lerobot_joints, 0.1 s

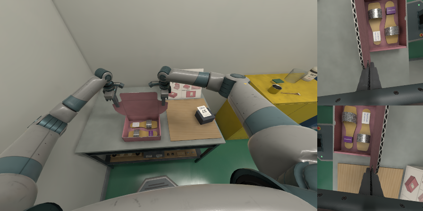R joints 74 26 -86 88 75 -86 -21, 646 -120 228, 0 0 -100, 99 -12 0, 2. L joints 56 29 -53 84 58 -103 -52, 678 220 228, 0 0 -100, -100 7 -1, 2. Torso joints 914. Base. Head -8 50. Camera 135 -11 835, 63 -9 -77, -14 -99 0
{"right_j1.pos": 73.7, "right_j2.pos": 26.4, "right_j3.pos": -86.1, "right_j4.pos": 88.4, "right_j5.pos": 75.1, "right_j6.pos": -86.0, "right_j7.pos": -21.1, "right_grip.pos": 2, "left_j1.pos": 56.3, "left_j2.pos": 28.5, "left_j3.pos": -53.5, "left_j4.pos": 83.7, "left_j5.pos": 57.9, "left_j6.pos": -102.6, "left_j7.pos": -52.0, "left_grip.pos": 2, "t1.pos": 914.4, "forward.pos": 0.0, "left.pos": 0.0, "turn_left.pos": 0.0, "pan.pos": -8.1, "tilt.pos": 50.0}

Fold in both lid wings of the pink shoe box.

{"right_j1.pos": 72.0, "right_j2.pos": 28.0, "right_j3.pos": -85.2, "right_j4.pos": 95.4, "right_j5.pos": 70.2, "right_j6.pos": -86.5, "right_j7.pos": -0.8, "right_grip.pos": 0, "left_j1.pos": 51.9, "left_j2.pos": 30.5, "left_j3.pos": -50.4, "left_j4.pos": 92.1, "left_j5.pos": 54.4, "left_j6.pos": -103.1, "left_j7.pos": -34.0, "left_grip.pos": 0, "t1.pos": 914.4, "forward.pos": 0.0, "left.pos": 0.1, "turn_left.pos": 0.0, "pan.pos": -8.1, "tilt.pos": 50.0}
